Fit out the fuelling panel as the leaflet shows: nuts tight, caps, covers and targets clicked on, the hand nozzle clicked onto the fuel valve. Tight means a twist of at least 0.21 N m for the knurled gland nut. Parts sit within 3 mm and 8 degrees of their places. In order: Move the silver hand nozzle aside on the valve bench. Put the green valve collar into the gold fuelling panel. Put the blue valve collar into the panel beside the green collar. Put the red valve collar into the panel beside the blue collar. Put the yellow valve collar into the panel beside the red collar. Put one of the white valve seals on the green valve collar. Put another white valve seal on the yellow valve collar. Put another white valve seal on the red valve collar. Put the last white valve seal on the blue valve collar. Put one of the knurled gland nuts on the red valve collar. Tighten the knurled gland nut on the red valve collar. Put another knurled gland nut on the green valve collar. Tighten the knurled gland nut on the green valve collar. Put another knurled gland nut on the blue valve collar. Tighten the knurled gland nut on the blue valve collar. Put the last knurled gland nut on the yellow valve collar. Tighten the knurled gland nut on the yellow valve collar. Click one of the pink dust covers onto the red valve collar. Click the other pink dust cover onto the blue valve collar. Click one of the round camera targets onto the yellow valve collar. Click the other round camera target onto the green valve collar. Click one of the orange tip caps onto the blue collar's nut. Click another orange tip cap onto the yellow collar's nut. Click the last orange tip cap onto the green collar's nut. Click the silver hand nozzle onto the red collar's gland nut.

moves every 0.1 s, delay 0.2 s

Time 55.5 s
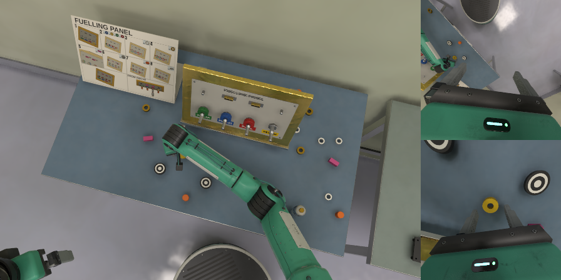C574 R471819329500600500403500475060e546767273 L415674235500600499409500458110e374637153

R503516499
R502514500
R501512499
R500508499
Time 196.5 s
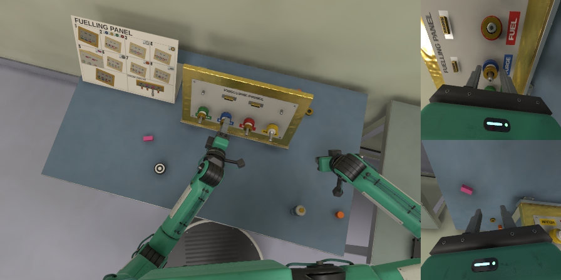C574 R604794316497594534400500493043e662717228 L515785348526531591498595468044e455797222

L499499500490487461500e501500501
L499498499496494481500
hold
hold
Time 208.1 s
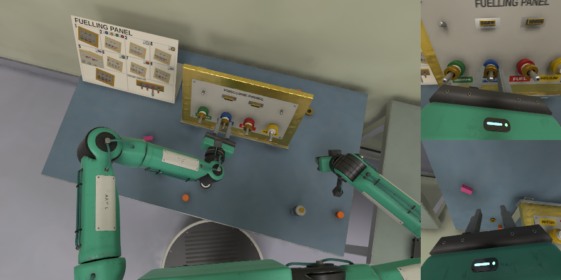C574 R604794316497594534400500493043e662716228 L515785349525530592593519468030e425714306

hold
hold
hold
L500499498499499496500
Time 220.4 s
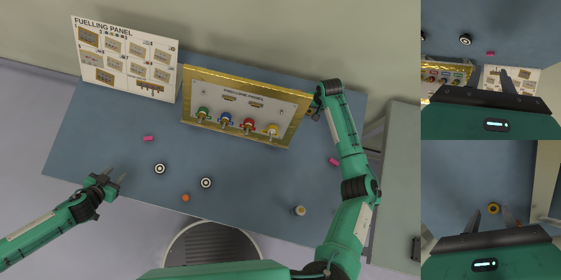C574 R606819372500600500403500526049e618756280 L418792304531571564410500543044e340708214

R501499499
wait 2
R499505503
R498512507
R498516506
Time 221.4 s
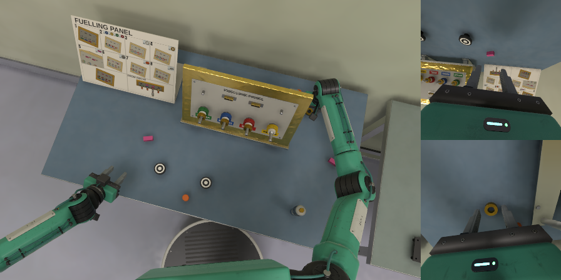C574 R605826375500600500403500526049e613757282 L418792304531571564410500543044e340709214

R500501499
hold
R500499500500500500460
R500499499500500500460
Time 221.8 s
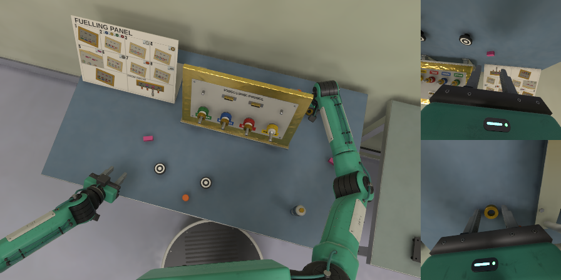C574 R606827375500600500403500526049e613758282 L418792304531571564410500543044e340709214

R500499499500500500465
hold
hold
hold
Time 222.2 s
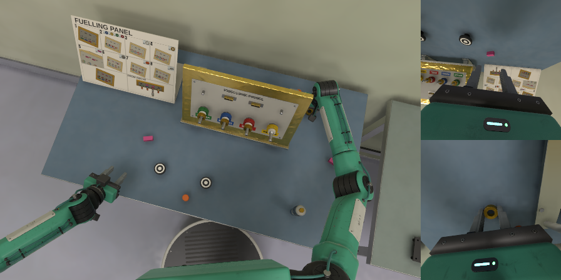C574 R605827375500600500403500526029e613758283 L418792304531571564410500543044e340709214

R501484499502500500500
R502468497504500499500
R507462484508499499500e534495474
R512465469511498498500e547496457
R513469458513498498500
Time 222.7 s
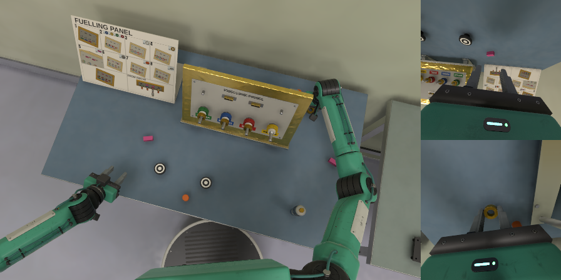C574 R606819374501600504403500526029e621756277 L418792304531571564410500543044e340708214

R508474454514498498500
R500477452516498498500
R491479452517498498500
R480481455518499497500
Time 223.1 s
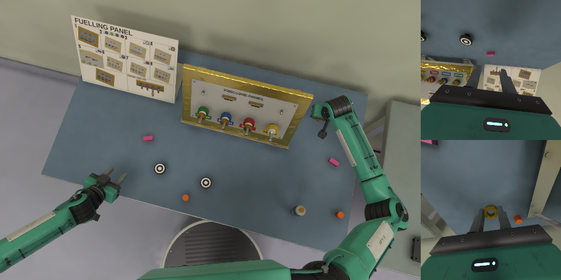C574 R610806357505597525403499523029e642753252 L418792304531571564410500543044e340709214

R471484458519499497500
R464487462519499497500
R460489465519500497500
R456488468519500497500
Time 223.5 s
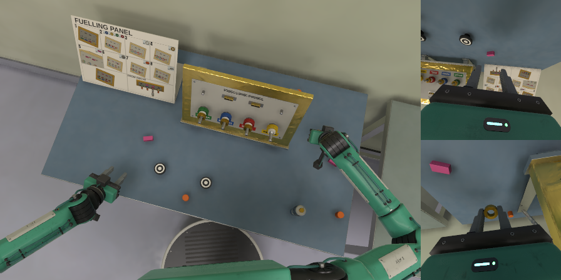C574 R600798338509586550402498521029e651747234 L418792304531571564410500543044e340709214

R455487470519501496500
R454484473519501496500
R453482476519501496500
R452479480519502496500e462545492
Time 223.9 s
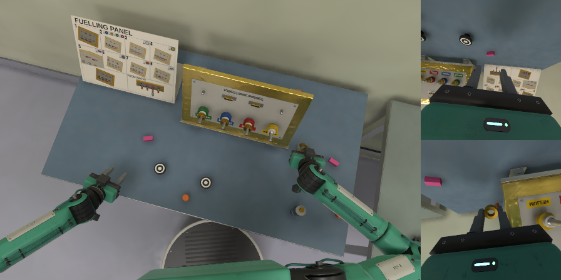C574 R582793325514569572402497521029e645759225 L418792304531571564410500543044e340709214

R452476484519502495500e456544497
R453474491519502495500e453542502
R459476500517502495500e455535507
R478488512512502497500e472519510
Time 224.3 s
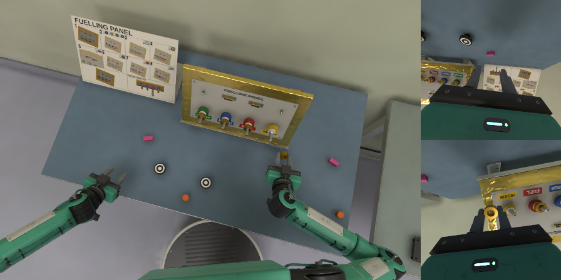C574 R561784317520545587403498523029e627777223 L418792304531571564410500543044e340709214

R496500520507501498500e491505511
R504505515
hold
hold
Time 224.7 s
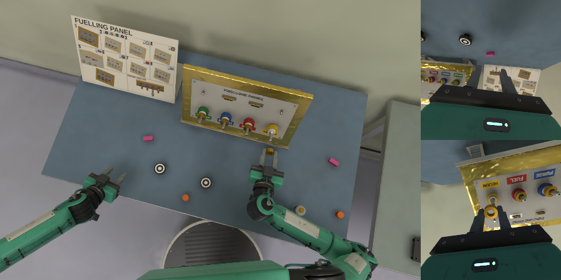C574 R553780323524531592403498526029e620782227 L418792304531571564410500543044e340709214

hold
R500499507
R500500516500501500500
R501502518
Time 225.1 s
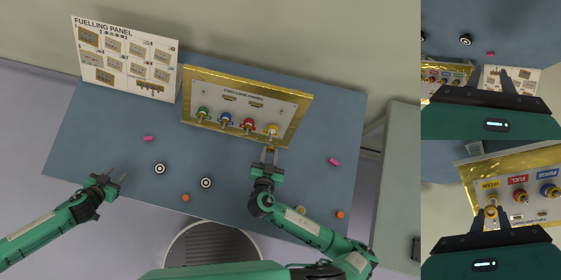C574 R554780323524531592403499525029e620782228 L418792304531571564410500543044e340709214

R504503516
R506505518
R507506520
R506505517e501497510
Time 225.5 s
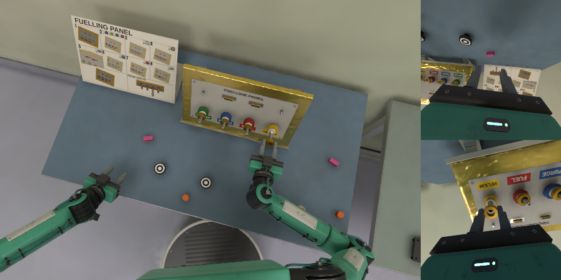C574 R554781331525531592403499526029e618783232 L418792304531571564410500543044e340709214

R504503511e501497508
R502501504e501499504
R502500502501500500500
hold
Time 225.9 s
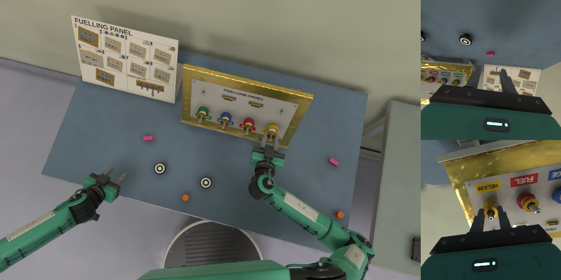C574 R556784337525531592404499526030e618782235 L418792304531571564410500543044e340709214

hold
R501500501505506518500
R501499501510512537500e480516480
R501499501512515544500
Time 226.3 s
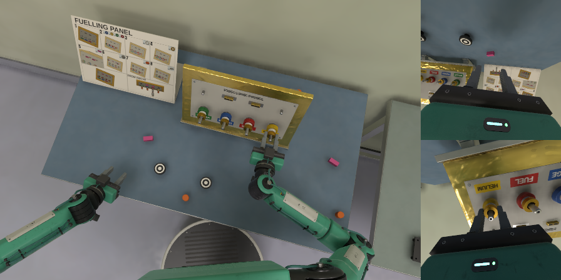C574 R556784337525530592404496527029e617783233 L418792304531571564410500543044e340709214

R501499500512515545500e471518475
R501499500512515545500
R500499500512515544500e465516475
R500499500512515544500
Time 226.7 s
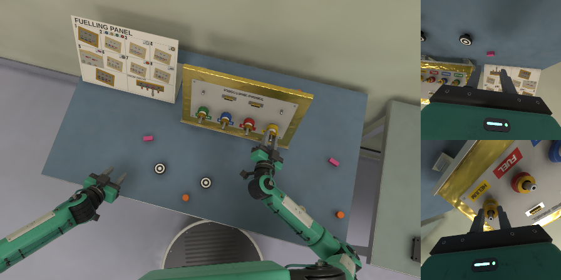C574 R556783337524530592434435539029e605791222 L418792304531571564410500543044e340709214

R500498500512515544500e460513476
R500498500512515545500
R500498500511513542500
R500498500507508526500e473504488
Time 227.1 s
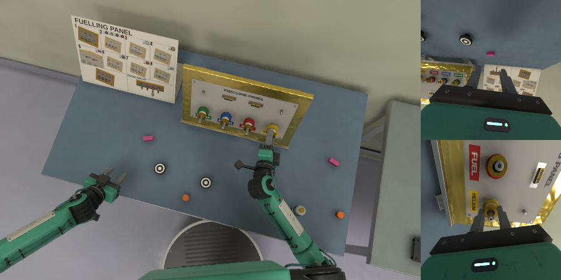C574 R556784337525530592497405532029e587797211 L418792304531571564410500543044e340709214

hold
hold
R500498500500500500500
hold
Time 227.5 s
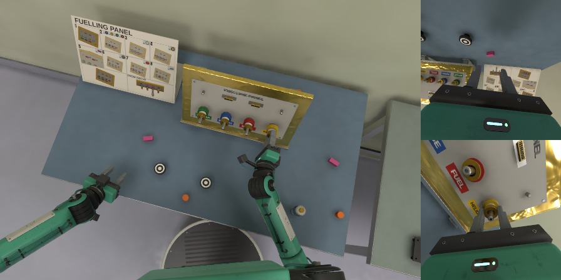C574 R556784337525530592529407523029e580798207 L418792304531571564410500543044e340709214

R500498500500500500514
hold
hold
hold
